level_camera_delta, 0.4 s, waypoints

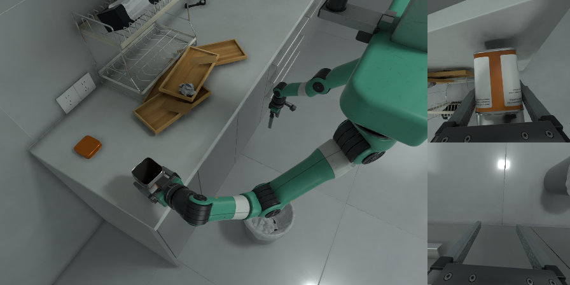R 298 1237 959, 0 100 0, -55 0 -83, 80. L -228 772 392, -68 41 61, -66 0 -75, 74. Base. Camera 1672, -2 83 55, 100 3 0

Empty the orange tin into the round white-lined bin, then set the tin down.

R500500500 L611519455500494500490 B500500500
